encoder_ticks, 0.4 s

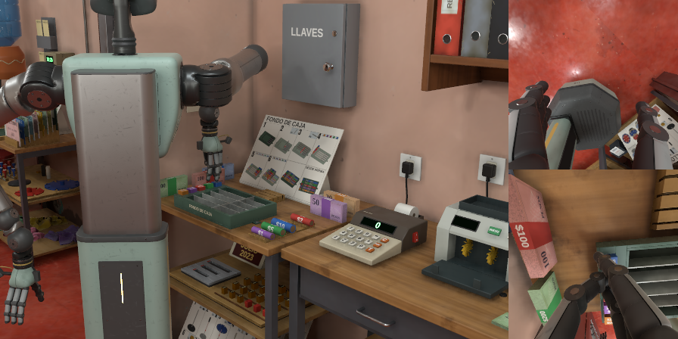R joints 101 25 -127 83 -60 13 -72, 591 -200 890, -1 -2 -100, -77 -64 2, 0, tips 0 22 137, 23 9 155, 0 31 157, -23 9 155. L joints 33 63 -122 99 -5 -32 -88, 134 371 574, 0 0 -100, 97 -25 0, 126, tips 0 76 145, 23 -74 147, 0 -74 147, -23 -74 147. Torso joints 775. Base. Camera -1659 -319 1518, 96 -2 -26, -2 -100 0
3196,2329,605,2989,1366,2201,1234,0,0,22,137,23,9,155,0,31,157,-23,9,155,2422,2764,665,3179,1995,1682,1043,126,0,76,145,23,-74,147,0,-74,147,-23,-74,147,775,0,0,2048

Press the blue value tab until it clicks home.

3158,2331,632,2965,1356,2176,1213,0,0,32,128,23,10,156,0,15,155,-23,9,156,2422,2761,666,3177,1991,1682,1046,126,0,76,145,23,-74,147,0,-74,147,-23,-74,147,775,0,0,2048
